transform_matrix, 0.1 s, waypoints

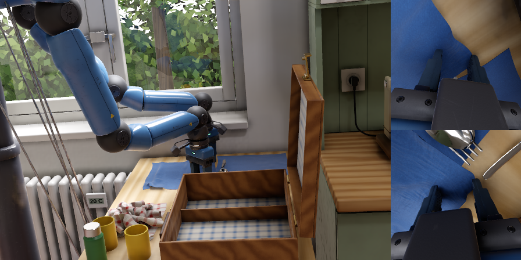R 483 -94 13, -1 0 -100, 21 -98 0, 51. L 592 73 13, 0 0 -100, 98 18 0, 42. Base. Camera -185 -1514 659, 41 87 -28, 89 -45 -10
right matrix: 0.977 0.214 -0.008 0.483 0.214 -0.977 0.001 -0.094 -0.007 -0.003 -1.000 0.013; gripper: 0.051
left matrix: -0.178 0.984 -0.005 0.592 0.984 0.178 -0.001 0.073 0.000 -0.005 -1.000 0.013; gripper: 0.042
base: 0.000 0.000 0.000

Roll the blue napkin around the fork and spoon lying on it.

right matrix: 0.977 0.213 -0.010 0.484 0.213 -0.977 0.000 -0.097 -0.010 -0.002 -1.000 0.011; gripper: 0.052
left matrix: -0.177 0.984 0.010 0.594 0.984 0.177 0.001 0.074 -0.001 0.010 -1.000 0.011; gripper: 0.054
base: 0.000 0.000 0.001
